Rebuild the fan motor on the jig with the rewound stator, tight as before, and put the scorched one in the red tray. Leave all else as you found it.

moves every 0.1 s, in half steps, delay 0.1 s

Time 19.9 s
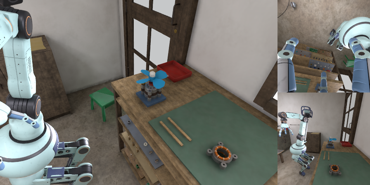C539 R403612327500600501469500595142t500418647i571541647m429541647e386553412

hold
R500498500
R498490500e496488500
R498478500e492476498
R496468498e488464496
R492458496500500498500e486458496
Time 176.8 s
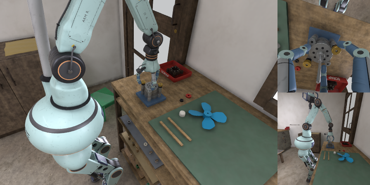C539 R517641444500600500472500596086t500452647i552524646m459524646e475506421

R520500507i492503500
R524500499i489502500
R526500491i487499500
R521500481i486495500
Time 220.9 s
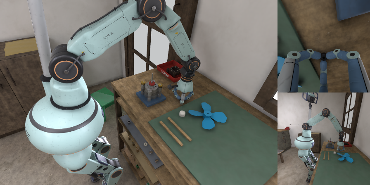C539 R563667435499600500525501597016t500484632i514508632m486508631e509538421

R500460500i493496496
R500430500
R496406500t500505497m507496496
R488390500
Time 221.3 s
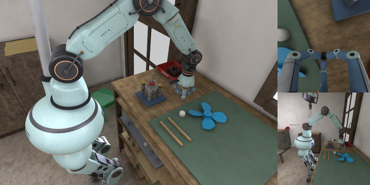C539 R563653436500600500525500597015t500484632i514508632m486508632e503529420

R474390503
R444404510
R418424514
R402436517
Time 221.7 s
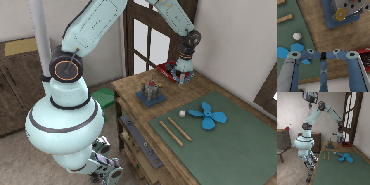C539 R552632437500600500525500597015t500484632i514508632m486508632e488514418

R396442517
R396446517
R396448517
R404462517
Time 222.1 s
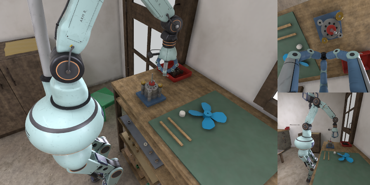C539 R527619440500600500525500597015t500484632i514508632m486508632e469501414

R422480514
R456508507
R484526502
R500522502
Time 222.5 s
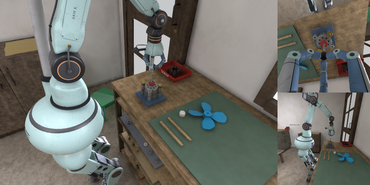C539 R519621442500600499525501597015t500484632i514508632m486508632e462498413

hold
R500502500
hold
hold
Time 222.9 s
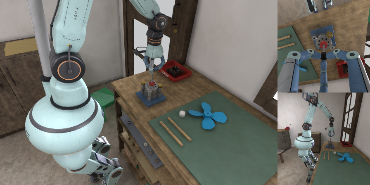C539 R519621442499600500525501597015t500484632i514508632m486508632e463499414

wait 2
R500500498
R500504498
R500508500i494495496m506495496
R500510500
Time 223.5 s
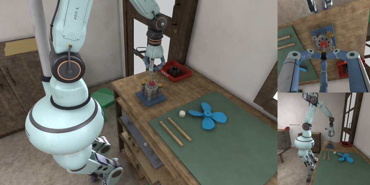C539 R519622441499600500525501597015t500484632i514508632m486508632e464499414

R500510500
R500510500
R500510500
R500510500
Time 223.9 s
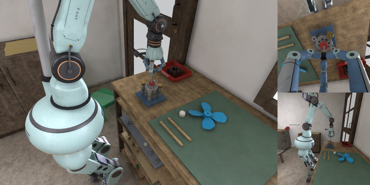C539 R519624442499600500525501597015t500484632i514507632m486507632e465499415

R500510500
hold
R500502500
hold
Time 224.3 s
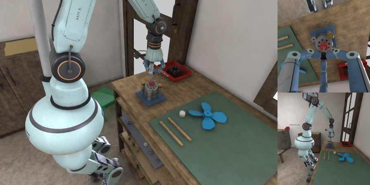C539 R519626442499600500525501597015t500484632i514507632m486507632e466500415

hold
R500522500
R500544500
R500550500
R498544500
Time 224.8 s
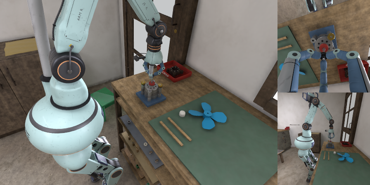C539 R519633442499600499525501597015t500484632i514507632m486507632e471503417

R498526500
R500510500
hold
hold
